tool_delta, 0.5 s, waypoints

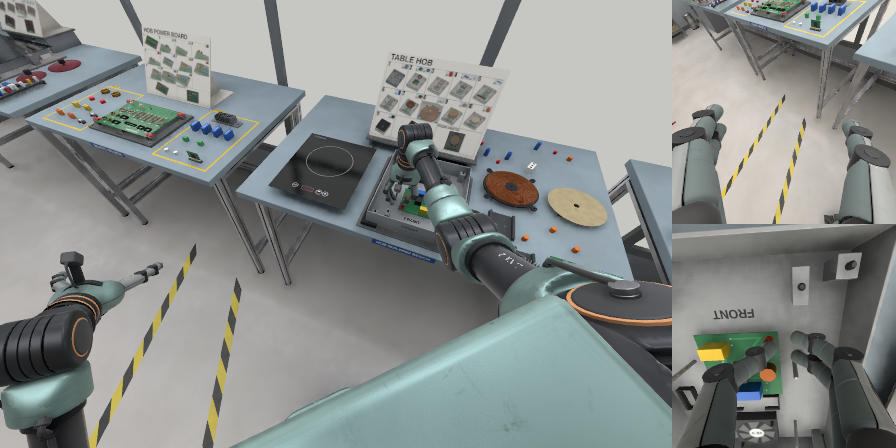R 205 629 589, 1 100 0, -92 1 39, 15, tips 0 -17 146, 12 15 147, -12 15 146. L -444 470 239, -42 59 69, 91 24 34, 126, tips 0 75 145, 12 -74 147, -12 -74 147. Base. Head -22 52. Camera 1537, 0 79 61, 100 0 0

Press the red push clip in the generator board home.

R500498494499500500499t500500500i500500500m500500500 L501501500500500500500
